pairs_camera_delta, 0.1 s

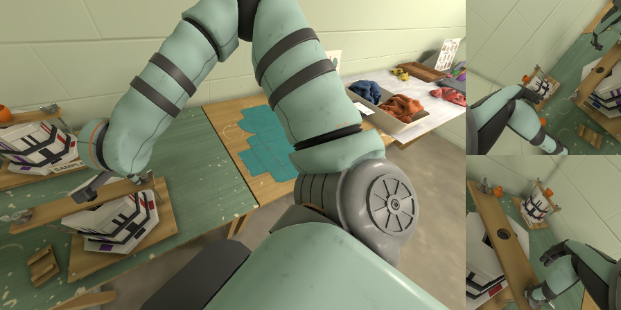R -259 46 396, -9 62 78, -73 -58 38, 50, tips 14 6 104, 17 68 105, 4 68 105. L -457 118 167, -10 62 78, 38 75 -54, 81, tips 13 11 103, 18 -88 105, 3 -90 105. Base. Head -42 46. Camera 569, 9 -62 -78

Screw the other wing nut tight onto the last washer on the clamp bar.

R: position x=-6 y=-5 z=+2 rotation rx=+0.1 ry=+0.0 rz=+0.3 grip=-15 thumb thumb_x=+5 thumb_y=+19 thumb_z=-2 index index_x=+0 index_y=+0 index_z=+0 middle middle_x=+0 middle_y=+0 middle_z=+0 | L: position x=-1 y=+0 z=+1 rotation rx=-0.1 ry=+0.0 rz=+0.0 grip=-1 index index_x=+0 index_y=-1 index_z=+0 middle middle_x=+0 middle_y=+0 middle_z=+0 | base forward=+0 left=+0 turn_left=+0.0
